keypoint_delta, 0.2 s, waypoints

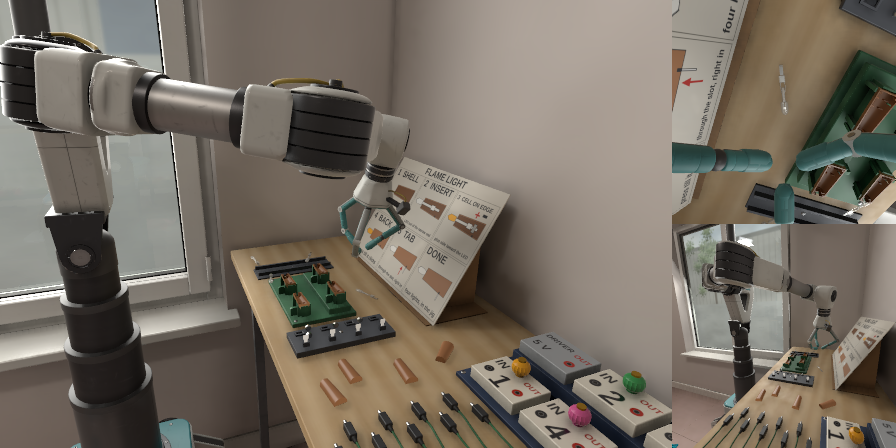R 52 403 940, -18 96 20, -96 -13 -24, 22, tips 0 -17 167, 15 9 167, -15 9 168. Base. Camera 492, 0 33 95, 100 0 0

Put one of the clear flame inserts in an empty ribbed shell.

R499506502499500496508502497t500502499i498499499m501499500 B500500500
